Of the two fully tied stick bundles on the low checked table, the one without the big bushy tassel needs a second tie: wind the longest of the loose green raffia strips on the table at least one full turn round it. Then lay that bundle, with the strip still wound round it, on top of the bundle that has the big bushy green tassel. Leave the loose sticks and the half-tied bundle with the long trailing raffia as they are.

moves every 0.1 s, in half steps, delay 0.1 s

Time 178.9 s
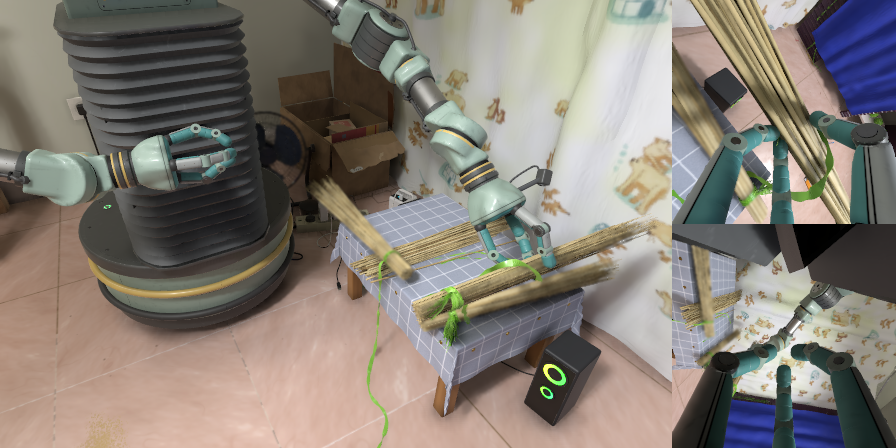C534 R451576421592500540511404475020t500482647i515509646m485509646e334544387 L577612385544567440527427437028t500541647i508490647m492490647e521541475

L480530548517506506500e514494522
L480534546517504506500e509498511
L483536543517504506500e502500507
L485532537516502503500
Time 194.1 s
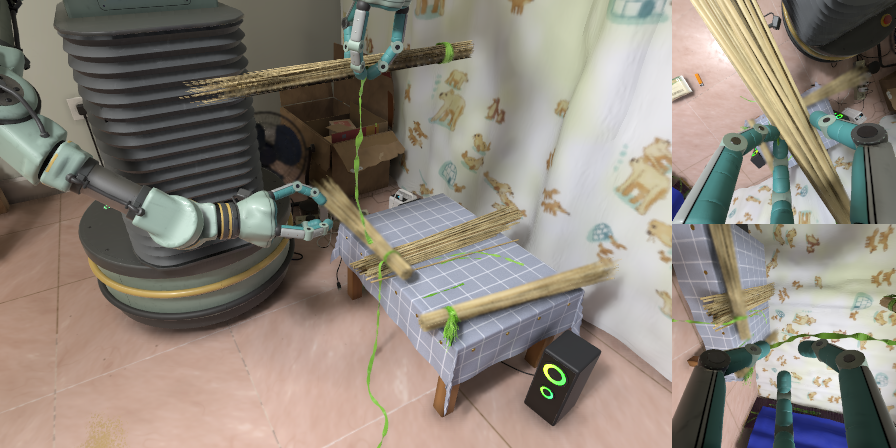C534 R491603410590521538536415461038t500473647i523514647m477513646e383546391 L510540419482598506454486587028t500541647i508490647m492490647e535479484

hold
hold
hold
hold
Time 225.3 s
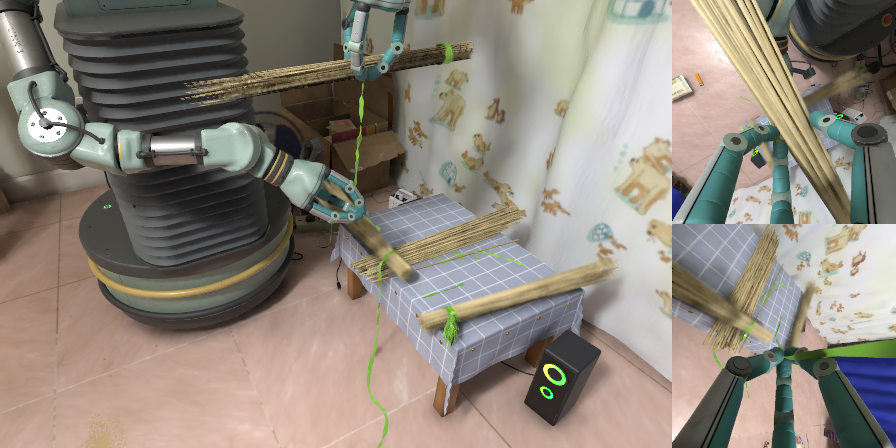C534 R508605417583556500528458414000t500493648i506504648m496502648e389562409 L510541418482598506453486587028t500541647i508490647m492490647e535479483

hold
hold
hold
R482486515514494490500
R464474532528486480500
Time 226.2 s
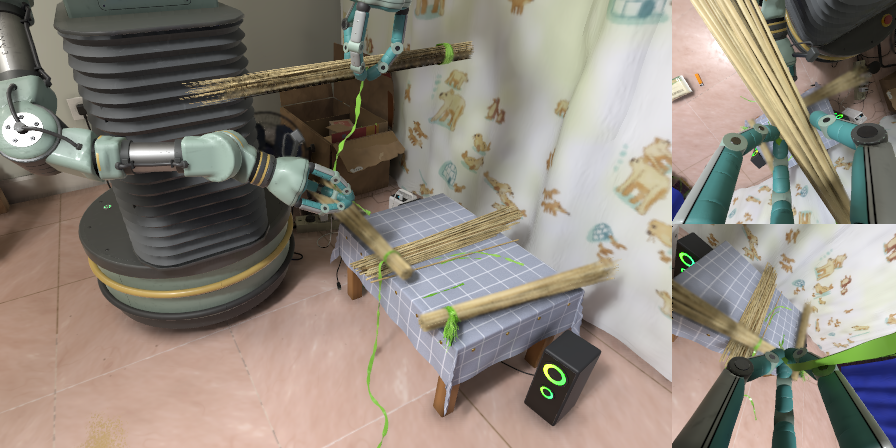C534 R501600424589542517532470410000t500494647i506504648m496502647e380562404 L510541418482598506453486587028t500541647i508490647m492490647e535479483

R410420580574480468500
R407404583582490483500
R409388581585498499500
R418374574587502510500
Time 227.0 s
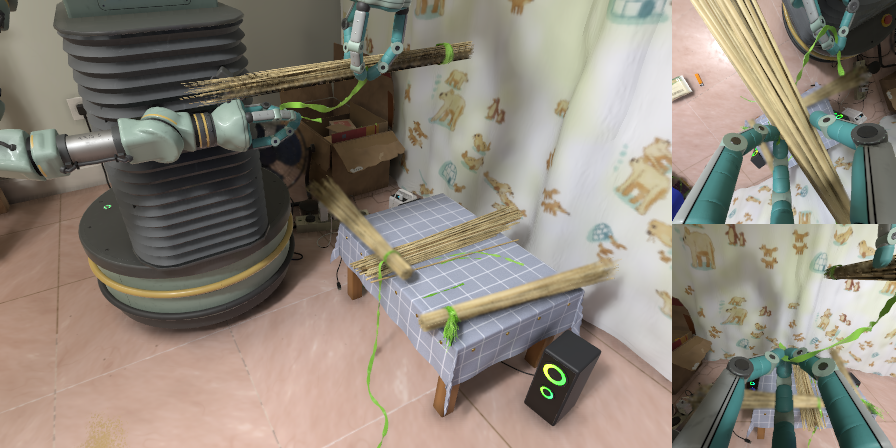C534 R476567446591503541536544418000t500494647i506504648m496502647e355565402 L510541418482598506453486587028t500541647i508490647m492490647e535479483

R459342478590500541500e505522529
R469348460593500544500
R479356449594500546500
R492368436594500546500e556468460
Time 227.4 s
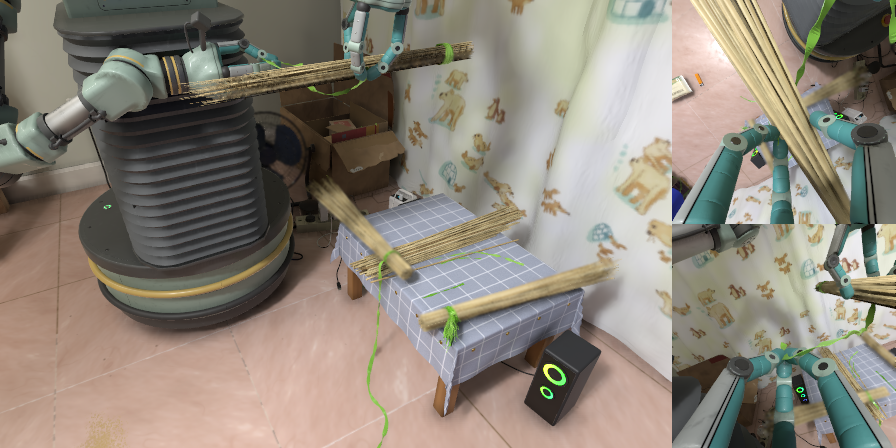C534 R470542445591501542522584450000t500494647i506504648m496503647e354571410 L510541418482598506453486587028t500541647i508490647m492490647e535479483

R505380428594502546500e563458451
R515394417594502546500e563454450
R521410406594502546500e561456457
R525428399594502546500
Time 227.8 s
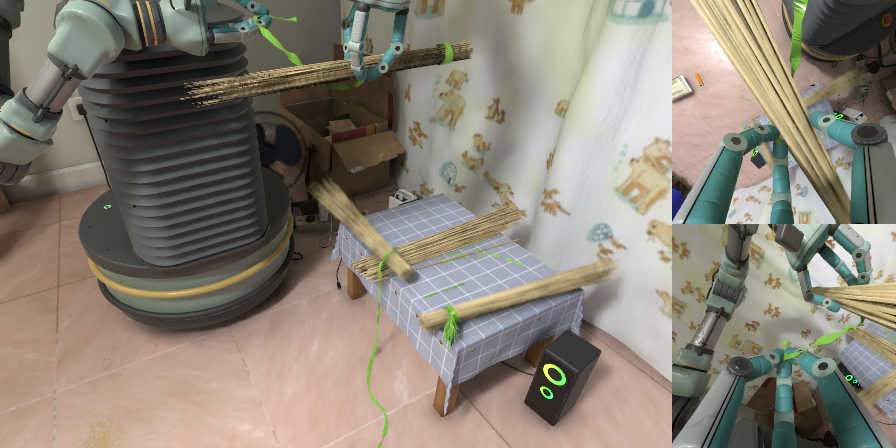C534 R470523434590503543497600499000t500494647i506504648m496503647e363566403 L510541418482598506454486587028t500541647i508490647m492490647e535479483

R529448394594502546500
R536468394594504546500 L497494501
R541486396594504548500
R546500400594504546500
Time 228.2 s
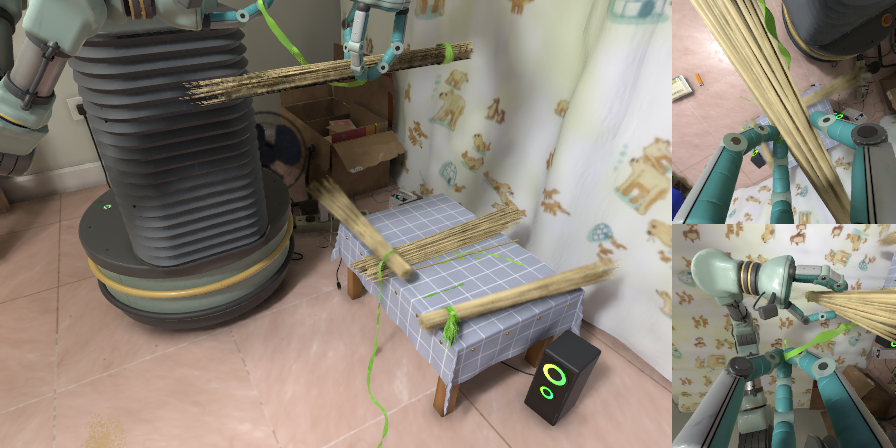C534 R474514417590504544473584548000t500494647i506504648m496503647e371559398 L510541418482598506453486587028t500541647i508490647m492490647e535479483

R549512405594502546500
R551526412595502544500e552480501
R550538420593500544500e551482505
R549552430593500544500e549488510
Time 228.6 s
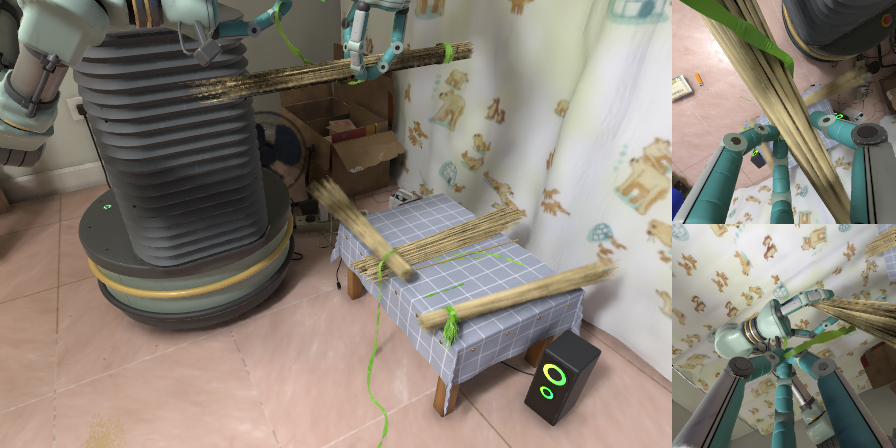C534 R482515401589504545457539581000t500494647i506504648m496503647e379555396 L510541418482598506453486587028t500541647i508490647m492490647e535479484

R548564440592500546500e547490511
R544574451592500546500
R540582463592498548500
R534588475594498548500
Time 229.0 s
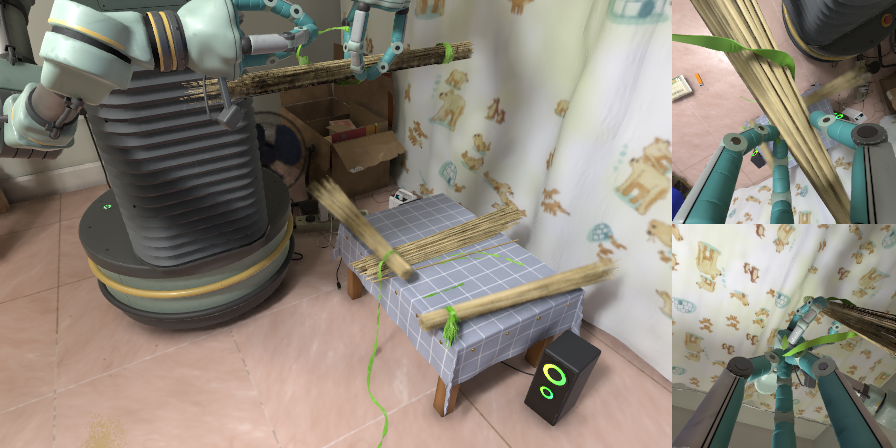C534 R490525391588502548453483587000t500494647i506504648m496503647e386554398 L510541418482598506453486587028t500541647i508490647m492490647e535479484

R527592488594498548500
R520596503591498549500
R513596517591498549500
R507592530590496551500e515526537
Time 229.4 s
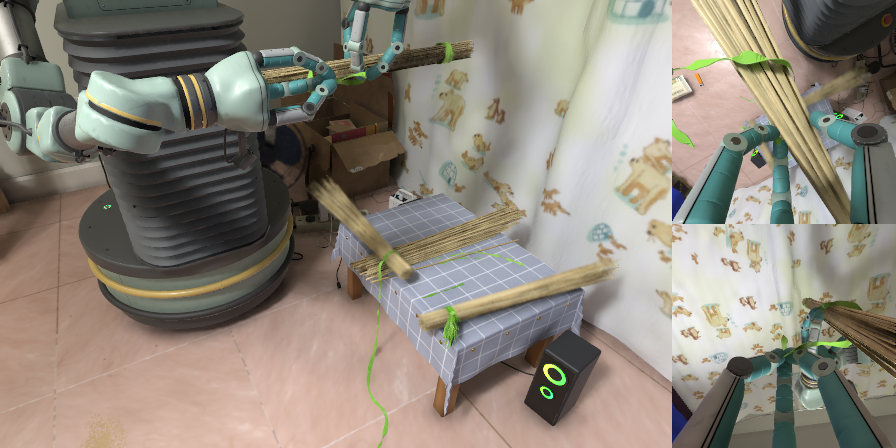C534 R496539388587501550464432564000t500494647i506503648m496503647e391554401 L510541418482598506453486587028t500541647i508490647m492490647e535479484

R502582539587498550500e506532538
R496570543578498545500e494530530
R493552540563500538500e485526520
R491538533547500529500e480518508
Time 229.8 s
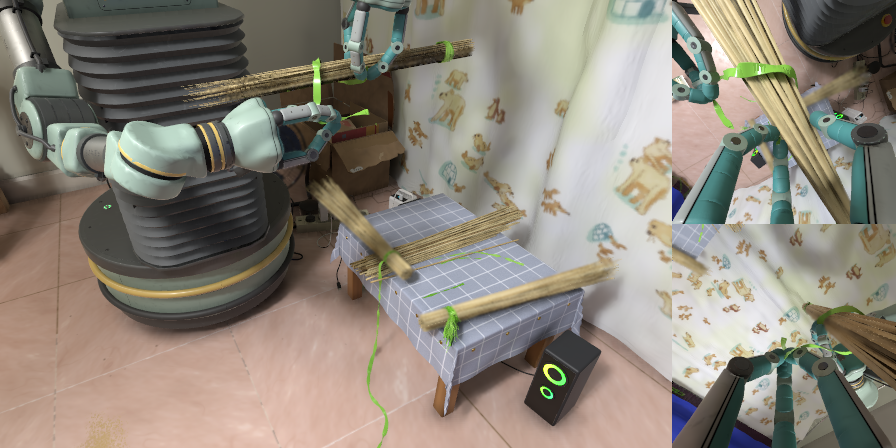C534 R497553393586500551487404523000t500494647i506503648m496503647e391559407 L510541418482598506453486587028t500541647i508490647m492490647e535479484

R492524525533500520500e484512503
R495512515e491504497
hold
hold
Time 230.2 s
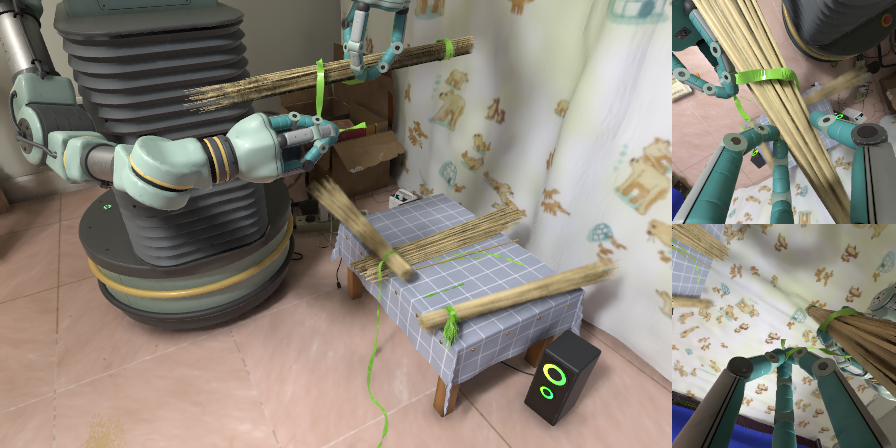C534 R496559397586500551500400500000t500494647i506503648m496503647e388562408 L510541418483598506453486587028t500541647i508490647m492490647e535479483

hold
hold
Rt500531476i461478460m535479462
Rt500515488i477487479m520488480
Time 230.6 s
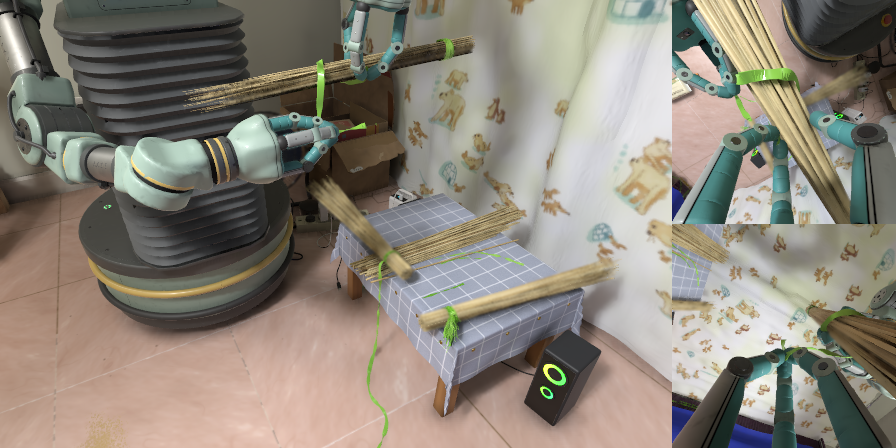C534 R496559398586500551500400499000t500494647i506503648m496503647e388562408 L510541418483598506453486587028t500541647i508490647m492490647e535479483

Rt500490498i504502495m493503496
Rt500482500i518511499m480511500
Rt500477501i521512500m479512502
Ri517510502m484510503
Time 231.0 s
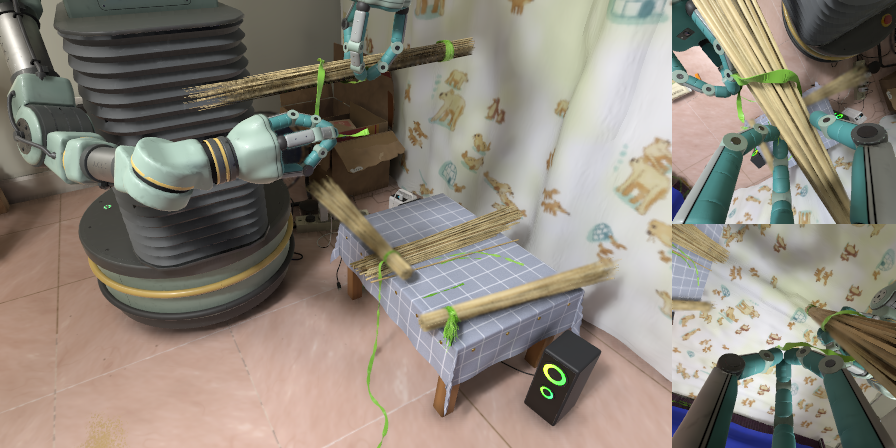C534 R496559398586500551500400499007t500486645i509506645m491505644e388562408 L510541418483598506453486587028t500541647i508490647m492490647e535479483

Rt500493501i507504501
Rt500499500
Rt500501500
hold
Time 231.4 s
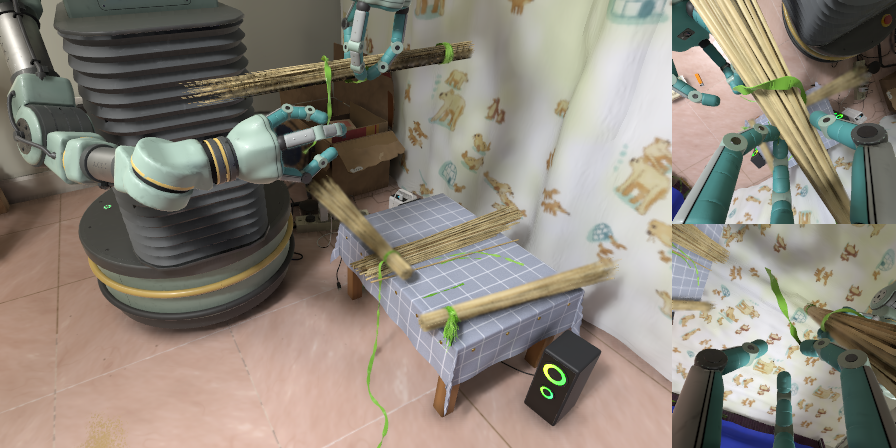C534 R496559398586500551500400499042t500470647i525515647m475514647e388562408 L510541418482598506453486587028t500541647i508490647m492490647e535479483

hold
hold
R496496501
R494496500
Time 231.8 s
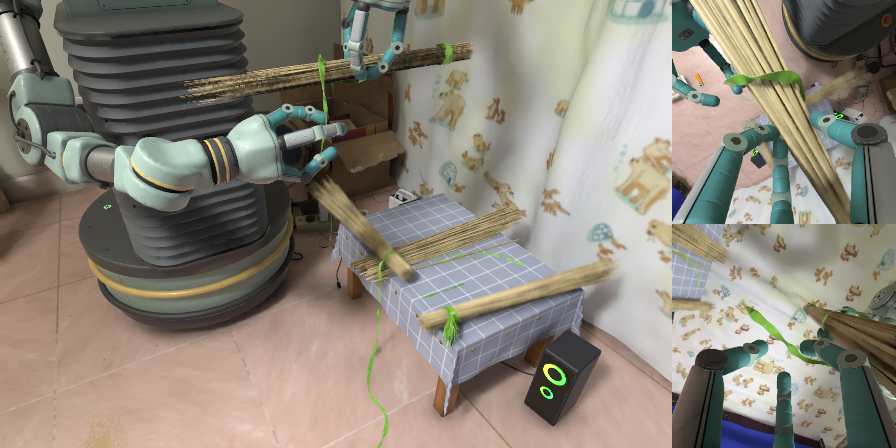C534 R496559398586500551500400499042t500471647i525515647m475514647e388562408 L510541418482598506453486587028t500541647i508490647m492490647e535479484

R489496496
R484496492
R478496490
R471498486
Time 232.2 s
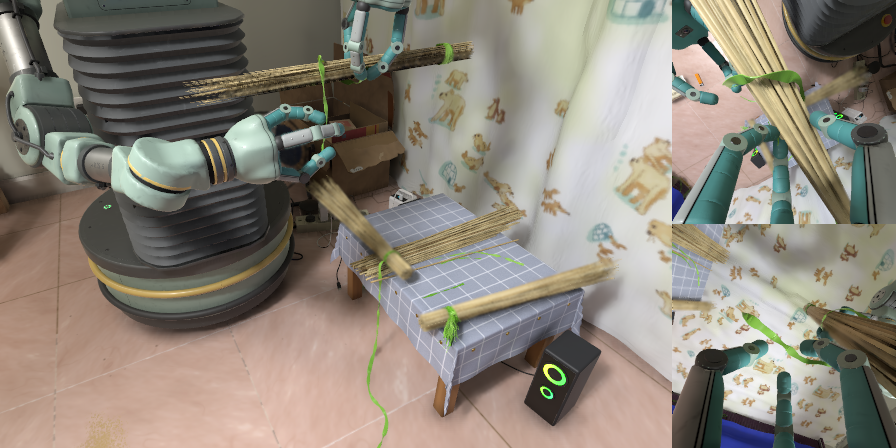C534 R495559397586500551500400499042t500471647i525515647m475514647e387562408 L510541418482598506453486587028t500541647i508490647m492490647e535479484

R464500482
R454502474
R444504466
R430508456
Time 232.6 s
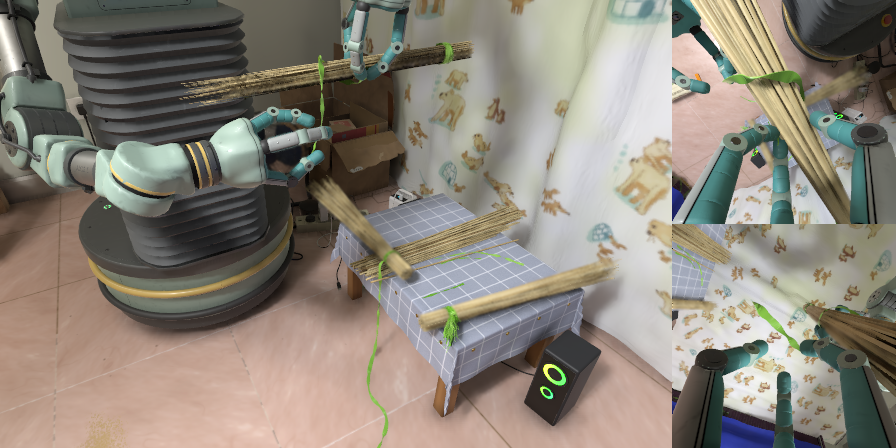C534 R490559394586500551500400499042t500471647i525515647m475514647e383563406 L510541418482598506453486587028t500541647i508490647m492490647e535479484

R421514446
R406524439
R396532440
R384536450
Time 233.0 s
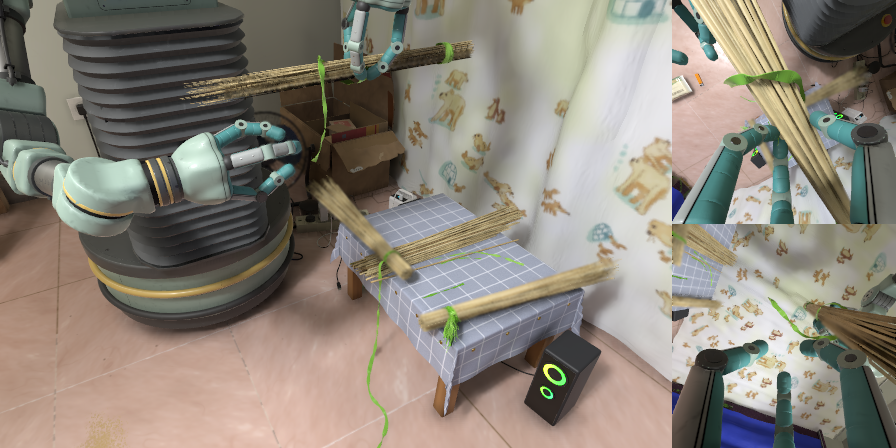C534 R479562387586500551500400499042t500471647i525515647m475514647e375563403 L510541418482598506453486587028t500541647i508490647m492490647e535479484

R377536465e420510494
R370538478e412516504
R367538487
R368538492
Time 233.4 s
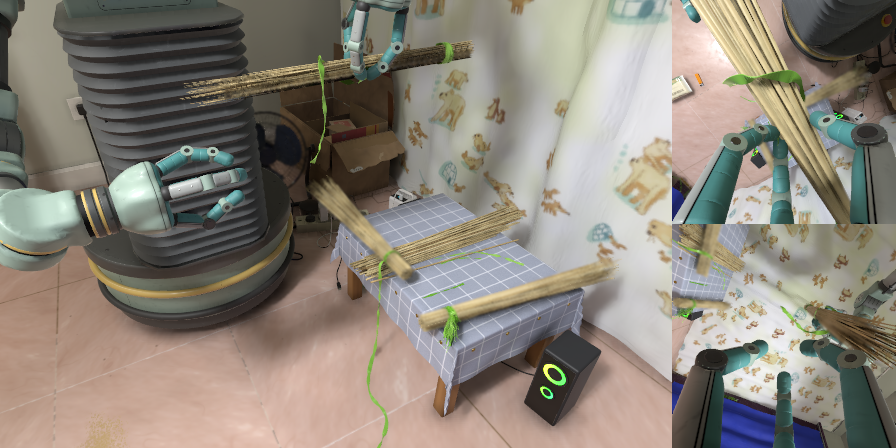C534 R460568379586500551500400499042t500471647i525515647m475514647e362564401 L510541418482598506453486587028t500541647i508490647m492490647e535479484

R376534492
R399528494
R425518496
R456510498
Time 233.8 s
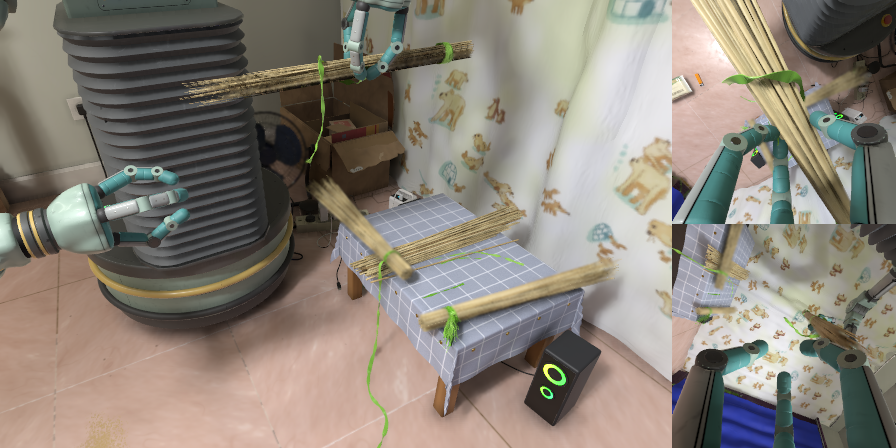C534 R440574378586500551500400499042t500471647i525515647m475514647e347565403 L510541418482598506453486587028t500541647i508490647m492490647e535479484

hold
hold
hold
hold
